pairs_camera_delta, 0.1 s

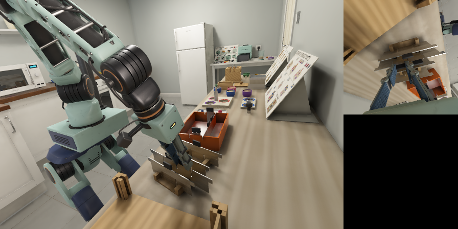R 26 124 458, 37 73 58, -71 -17 68, 29. Base. Camera 366, -13 -92 -37

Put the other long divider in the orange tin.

position x=-1 y=-10 z=-4 rotation rx=-0.1 ry=+0.0 rz=+0.0 grip=-11 | base forward=+0 left=+0 turn_left=+0.0
